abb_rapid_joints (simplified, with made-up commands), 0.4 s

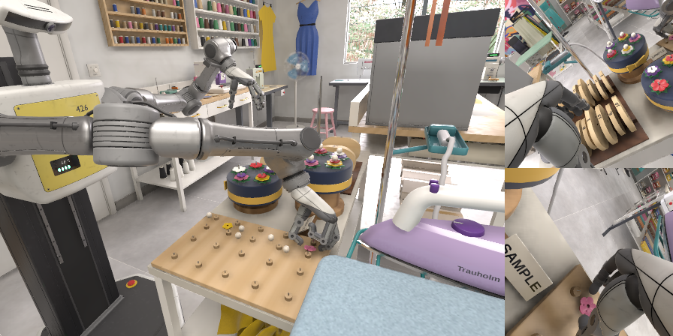R joints 94 8 -94 39 -105 70 -134, 744 66 23, -14 -33 -94, 99 5 -16, 20, tips 16 25 122, 17 76 123, 7 47 78, -10 43 69. L joints -10 78 50 114 -94 96 -168, 402 502 270, 0 0 -100, -100 0 0, 104, tips 9 10 133, 25 -112 135, 6 -113 135, -11 -113 131. Torso joints 580. Base. Camera 831 -468 452, -36 85 -38, 93 37 -5
T_ROB_R: MoveAbsJ [94.0,8.2,-94.1,39.1,-105.2,69.6,-134.2], v10, fine, tool0;
T_ROB_R: g_MoveTo 19.9;
T_ROB_R: Set_thumb [15.5,25.3,122.4];
T_ROB_R: Set_index [17.1,76.0,123.5];
T_ROB_R: Set_middle [7.2,46.8,77.6];
T_ROB_R: Set_ring [-10.4,43.2,69.4];
T_ROB_L: MoveAbsJ [-9.7,78.2,50.2,113.6,-94.4,95.7,-167.5], v10, fine, tool0;
T_ROB_L: g_MoveTo 103.7;
T_ROB_L: Set_thumb [8.8,9.9,133.1];
T_ROB_L: Set_index [24.9,-112.5,134.8];
T_ROB_L: Set_middle [6.5,-112.6,135.3];
T_ROB_L: Set_ring [-11.4,-113.2,131.3];
Set_torso [580.2];
Set_base [0.0,0.0,0.0];

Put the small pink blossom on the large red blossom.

T_ROB_R: MoveAbsJ [92.7,10.9,-92.1,41.4,-103.1,66.1,-144.1], v30, fine, tool0;
T_ROB_R: g_MoveTo 20.6;
T_ROB_R: Set_thumb [15.4,24.8,122.4];
T_ROB_R: Set_index [16.8,76.1,123.5];
T_ROB_R: Set_middle [7.2,46.8,80.1];
T_ROB_R: Set_ring [-10.5,43.0,70.6];
Set_base [-0.1,0.0,0.0];
